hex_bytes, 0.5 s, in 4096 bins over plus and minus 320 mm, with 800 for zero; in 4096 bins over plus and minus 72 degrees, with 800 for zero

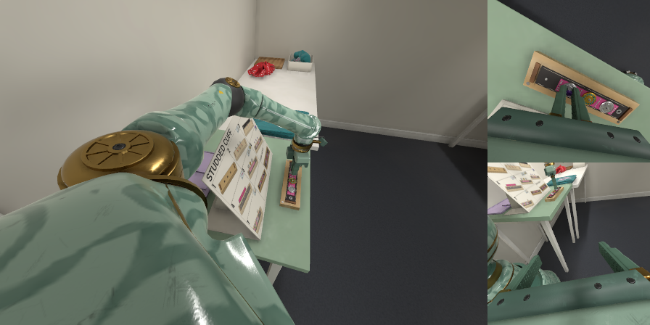R 288 500 -164, -4 42 91, 100 -3 6, 110. L 207 530 492, 0 100 0, -2 0 -100, 12. Base. Head 60 45. Camera 571, 0 70 71, 100 0 0

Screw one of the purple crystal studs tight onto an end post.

8008008008008008000007FF7FF7F77FB7FE714C1F800800800800800
